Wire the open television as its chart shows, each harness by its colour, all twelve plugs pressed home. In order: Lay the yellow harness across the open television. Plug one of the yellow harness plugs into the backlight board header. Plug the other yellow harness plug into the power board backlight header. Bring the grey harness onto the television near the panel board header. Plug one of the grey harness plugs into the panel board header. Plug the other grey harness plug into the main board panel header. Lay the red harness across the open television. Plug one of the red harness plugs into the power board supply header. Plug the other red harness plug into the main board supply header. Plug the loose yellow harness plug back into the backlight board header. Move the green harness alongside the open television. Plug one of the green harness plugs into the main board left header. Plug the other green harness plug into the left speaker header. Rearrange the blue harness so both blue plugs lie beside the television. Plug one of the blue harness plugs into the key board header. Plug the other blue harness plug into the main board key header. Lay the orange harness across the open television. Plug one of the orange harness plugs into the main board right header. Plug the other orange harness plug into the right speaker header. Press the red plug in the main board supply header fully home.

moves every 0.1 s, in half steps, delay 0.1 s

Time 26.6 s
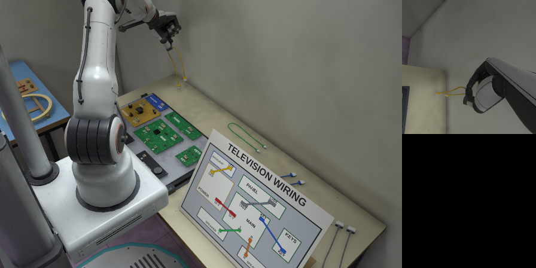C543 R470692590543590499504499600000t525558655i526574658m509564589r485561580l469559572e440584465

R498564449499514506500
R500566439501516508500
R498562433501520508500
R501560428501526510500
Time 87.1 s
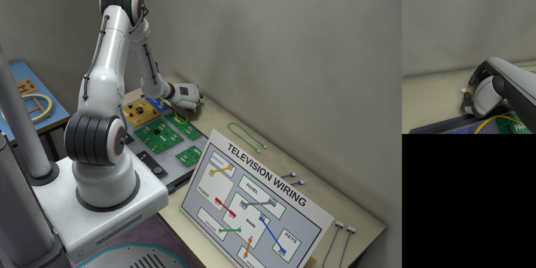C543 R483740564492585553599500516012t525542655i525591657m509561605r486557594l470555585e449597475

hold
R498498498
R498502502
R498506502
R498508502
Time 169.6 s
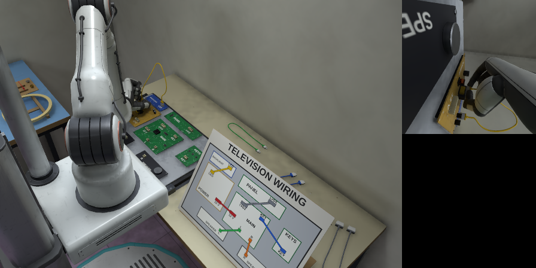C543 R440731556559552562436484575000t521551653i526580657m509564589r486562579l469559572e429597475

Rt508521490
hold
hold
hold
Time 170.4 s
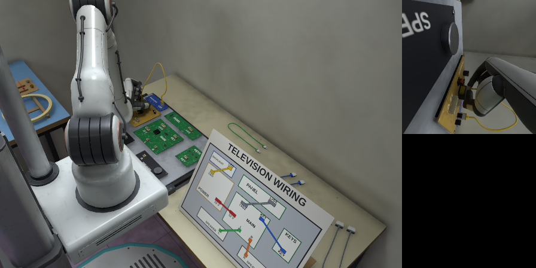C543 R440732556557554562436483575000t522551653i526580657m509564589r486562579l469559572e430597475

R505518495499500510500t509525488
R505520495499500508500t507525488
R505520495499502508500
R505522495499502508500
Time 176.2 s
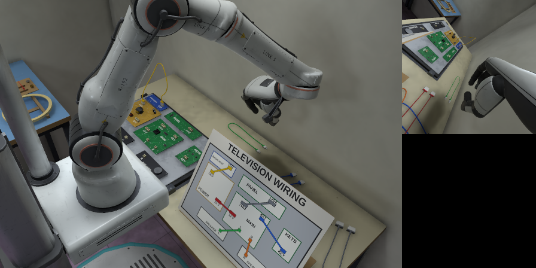C543 R556685468519595524438493578010t524544654i525590657m509561606r486557594l470556584e482571411

R593468437488510499500
R589468436490508499500
R571476448492506499500
R551484462494506497500
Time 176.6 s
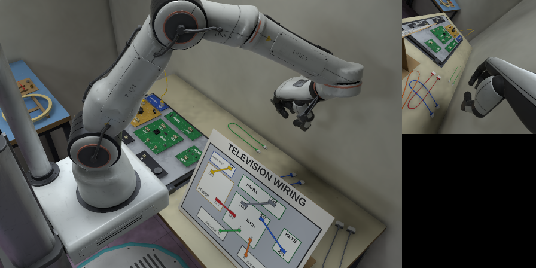C543 R575678454520597517442498582010t524544654i525590657m509561606r486557594l470556584e490576408

R527490479
hold
hold
hold
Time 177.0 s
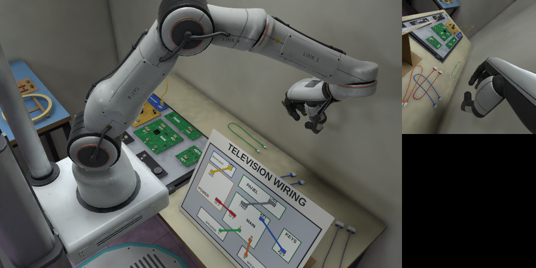C543 R579677452521597515444499583010t524544654i525590657m509561606r486557594l470556584e492577408

hold
hold
hold
R496498500
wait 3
B499493500
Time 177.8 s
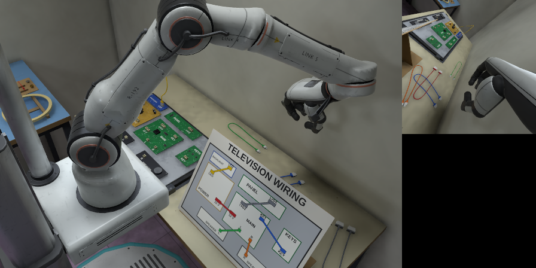C543 R578677452522596515444500583010t524544654i525590657m509561606r486557594l470556584e491577408

B496480499
B494465499
B492454499
B491448498
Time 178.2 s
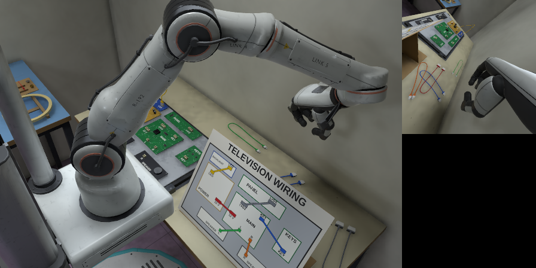C543 R585677439522596515444500583010t524544654i525590657m509561606r486557594l470556584e498577395

B490447498
B491453498
B494465499
R495498505498500500500 B496479499
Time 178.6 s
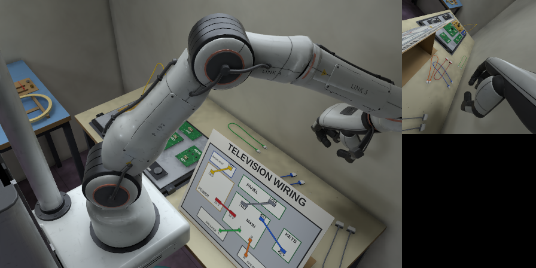C543 R596677419521596515444499583010t524544654i525590657m509561606r486557594l470556584e508577376

hold
hold
hold
hold
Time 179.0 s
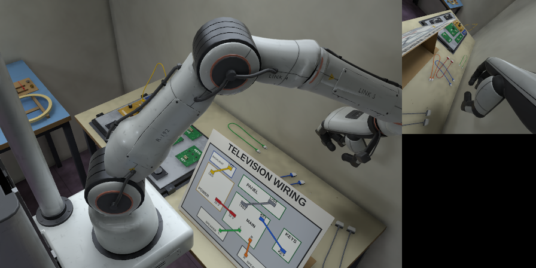C543 R596677419522597514444500583010t524544654i525590657m509561606r486557594l470556584e509577375

hold
hold
hold
R498494498t500501501i500498500
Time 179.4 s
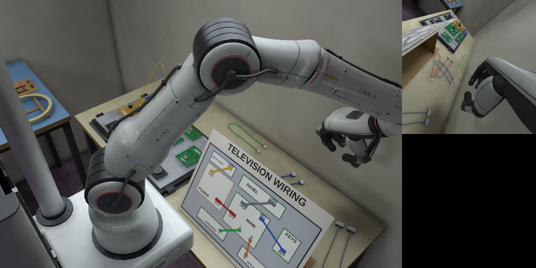C543 R596677418522597514444500583010t524544654i525590657m509561606r486557594l470556584e509577375

R498488498t500502500i500497499m500501500
R498486496t501511496i502489495m500501497r500501497l500500498
R498486496t500501499i500498499m499500500r500500499l500499500
Rt501509497i502491497m500500498r500500498l500500498
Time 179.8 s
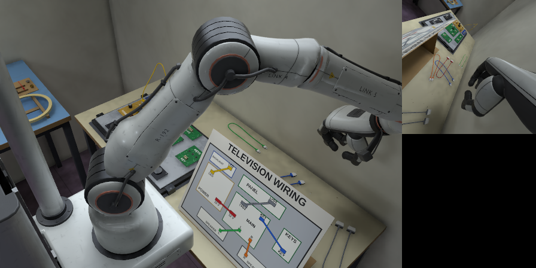C543 R596675418522597514445500583001t525550652i526583654m509562604r486557592l470556583e509576375

Rt499496503i499504503m500500502r500500502l501500501
Rt500497502
hold
R498500496500502500500l500500501
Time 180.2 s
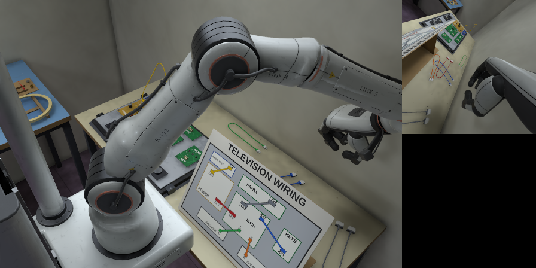C543 R597675418522597514444500583005t525548654i525586656m509562606r486557594l470555584e508576375

R498514484500508502500t500499500
R499534470501514506500
R502558448501524510500
R504574430501532512500
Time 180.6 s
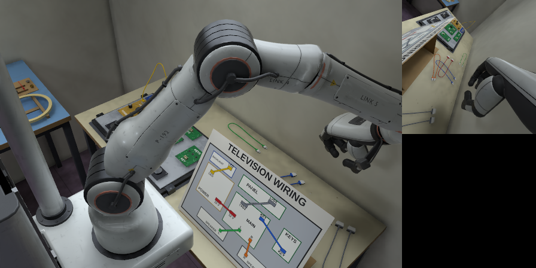C543 R597683411518598512454498589006t525547654i525587657m509562606r486557594l470555585e510578372

R503582422502536514500
R501584420502538514500
R501586418501540512500
R499584421501540512500
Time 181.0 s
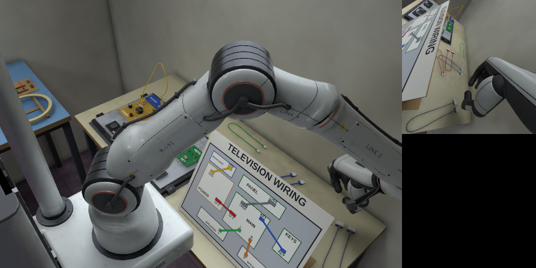C543 R598702393510599510482492598006t525547654i525587657m509562606r486557594l470555585e516583364

R493586421501540510500
R489590418499540510500
R485586422499538508500
R480586425499538506500
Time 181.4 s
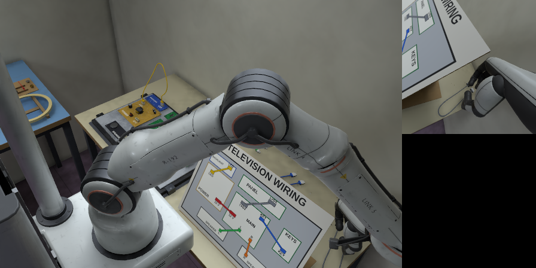C543 R596722375503599510513490599006t525547654i525587657m509562606r486557594l470555585e521590354

R479580435498532502500
R480572449498526502500
R487552470498516500500
R491534487
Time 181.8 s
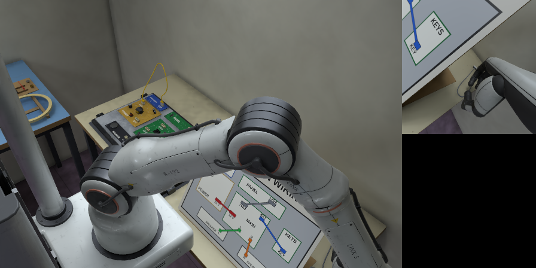C543 R592738364503600509533490594006t525547654i525587657m509562606r486557594l470555585e524597346

R498512498
R498502500498500500500
hold
hold
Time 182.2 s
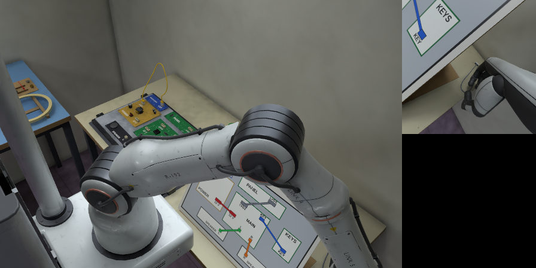C543 R592740363503600509533491594006t525547654i525587657m509562606r486557594l470555585e524597345

hold
R498498502
R498498504
hold
hold
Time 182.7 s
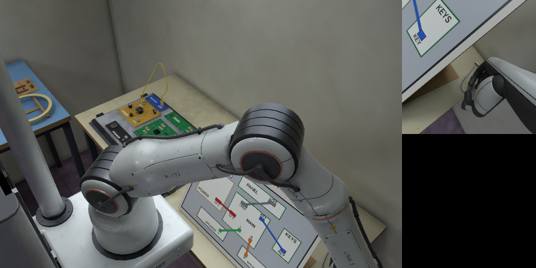C543 R592740363503600508533491594006t525547654i525587657m509562606r486557594l470555585e524597346

hold
R498500500
R496504498
R494506495
R496508498
R498508500
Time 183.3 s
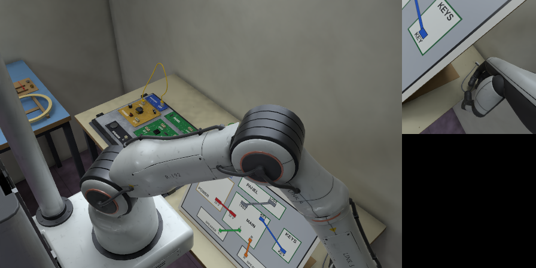C543 R591742363503600508533491594006t525547654i525587657m509562606r486557594l470555585e525598345

R500508500
R498506500
R498506502
R498504502
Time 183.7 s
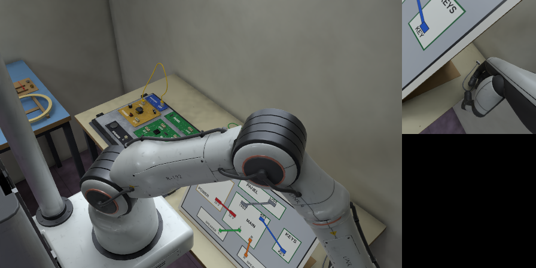C543 R591744363503600508533491594006t525547654i525587657m509562606r486557594l470555585e525600345

R498504502
R498502500
R498504500
R498504500
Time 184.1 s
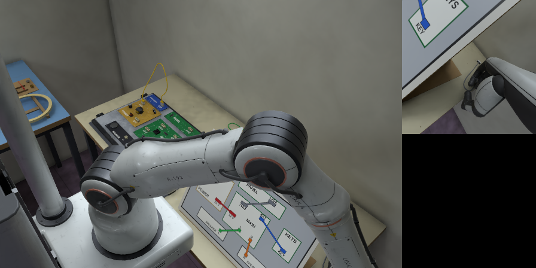C543 R591745363503600508533491594006t525547654i525587657m509562606r486557594l470555585e526600345

R498498502
hold
Rt500499501
hold
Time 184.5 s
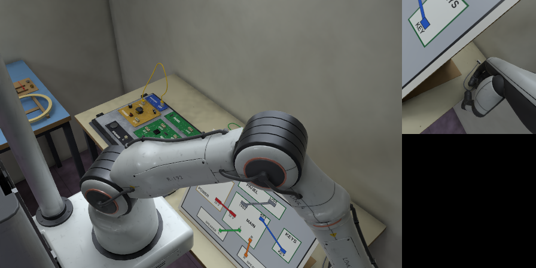C543 R591745363503600508533491594006t525547654i525587657m509562606r486557594l470555585e526600345

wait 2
Rt499502501i500498500
Rt500505500i501495500
hold
Rt500504500i500495500
Ri500495500
Rt500502500i500495500
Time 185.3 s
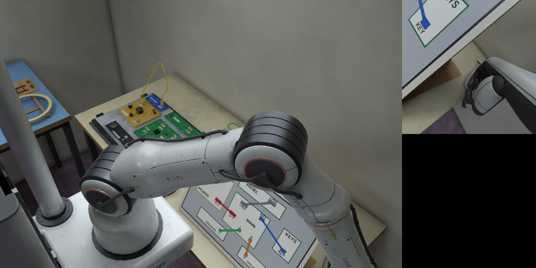C543 R591745363503600508533491594000t525552654i526582657m509562606r486557594l470555585e526600345

Rt500503500i501495500
Rt500504500i501495500
Rt500504500
Rt500504500i500496499
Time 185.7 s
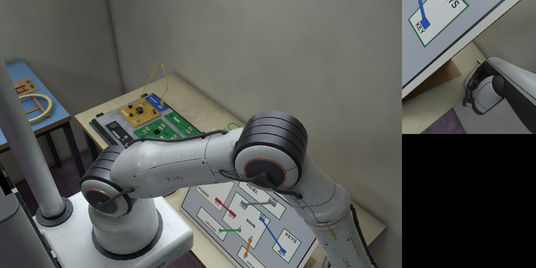C543 R591745363503600508533491594000t524555655i527575657m509562605r486557594l470555585e526600345

Rt500504500i500495499
Rt500505500
Rt500501500
Rt501510494i502490493m500500498r500500498l500500498
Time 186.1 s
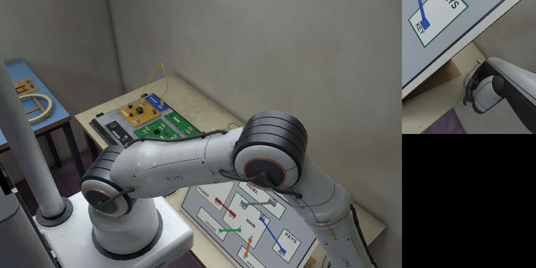C543 R591745363503600508533491594000t524557656i526574658m509562605r486557594l470555585e526600345

R498498502t503521487i504480486m500499495r500500496l501500496
R498492504t505530480i507472478r500500496
R503482508i507473479m500500495r500500496l501501496
R509472511498498498500m500500495r500500496l501501496
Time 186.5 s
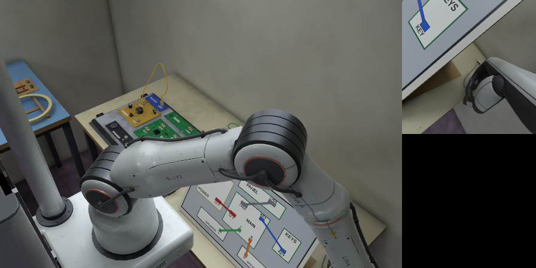C543 R592743364503600508533491594000t525558655i527574657m509561600r486557590l470556581e525599345

R514462518496496496500t505529481r500500496
R517452524497494494500m500500496r500501496l500501497
R521444531497492492500m500500496r500501496l500501497
R526436537497492490500m500500496r499501496l500501497
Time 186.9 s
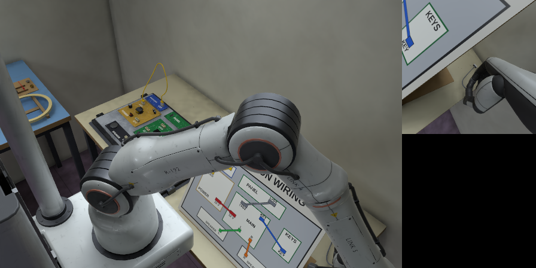C543 R596733369508600506528492596000t525558655i526574657m510561594r486558584l470557576e522593350

R529428544495490487500m500501496r499501496l500501497
R532420550496488485500
R534418556496488485500m500502498r500502498l500501498
R533416560494486483500m500502498l500501499
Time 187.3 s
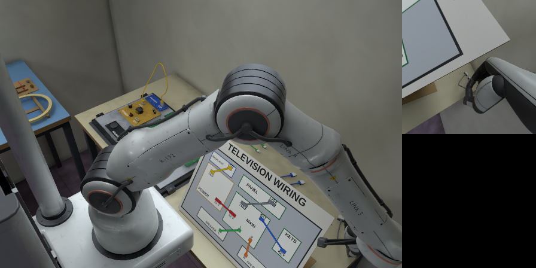C543 R604716379518598503520493598000t525558655i526574657m510563590r486559581l469559573e516584358

R529416560494486481500r500502499
R529414560494486481500
R526422557496488483500
R522426555496488483500
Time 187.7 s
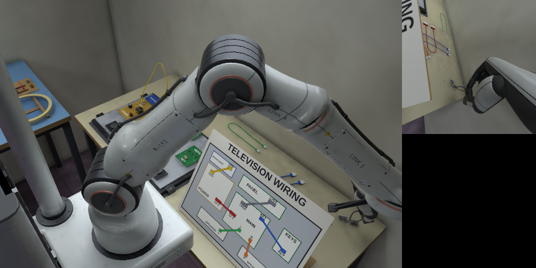C543 R612698393530595500509497600000t525558655i526574657m510564589r486560580l469559572e509577366

R517432548496490483500
R514442540498492486500
R510454531499492490500
R509460527499494492500
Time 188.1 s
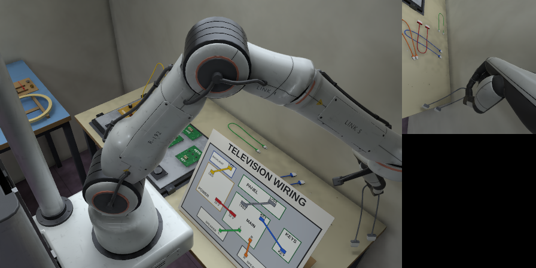C543 R616686401540592500502499600000t525558655i526574657m510564589r486560580l469559572e505574369

R506472521499496494500
R503480512499498494500
R499488506500498496500
hold
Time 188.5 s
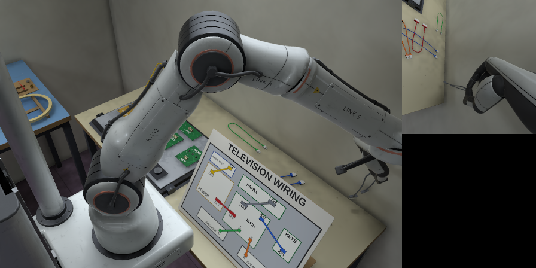C543 R617680405544590500499500600000t525558655i526574657m510564589r486560580l469559572e502572371

hold
hold
R498498500
hold
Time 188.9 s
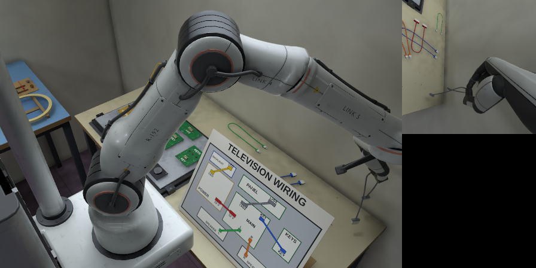C543 R617680405544590500499500600000t525558655i526574657m510564589r486560580l469559572e502572371

R498498498
hold
hold
hold
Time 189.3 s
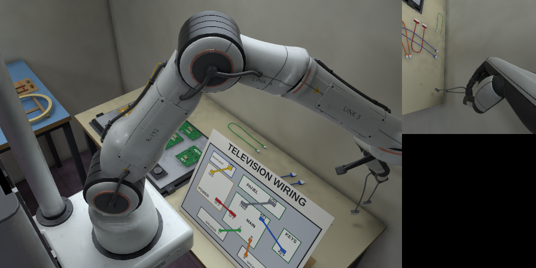C543 R618680405544590500499500600000t525558655i526574657m510564589r486560580l469559572e503572371

hold
hold
hold
hold
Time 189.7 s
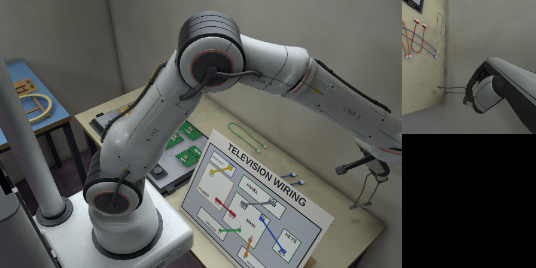C543 R617680405544590500499500600000t525558655i526574657m510564589r486560580l469559572e503572371

hold
hold
hold
hold
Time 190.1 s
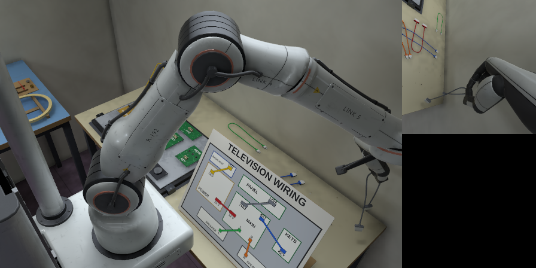C543 R617680405544590500499500600000t525558655i526574657m510564589r486560580l469559572e503572371

hold
hold
hold
hold
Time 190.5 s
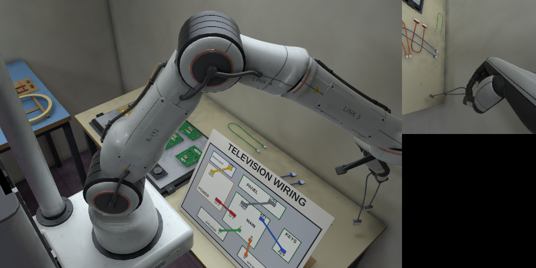C543 R617680405544590500499500600000t525558655i526574657m510564589r486560580l469559572e503572371

hold
hold
hold
hold
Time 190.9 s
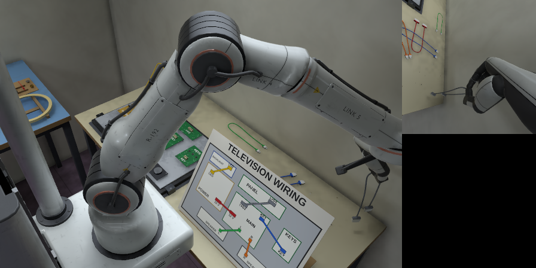C543 R617680405544590500499500600000t525558655i526574657m510564589r486560580l469559572e503572371

hold
hold
hold
hold
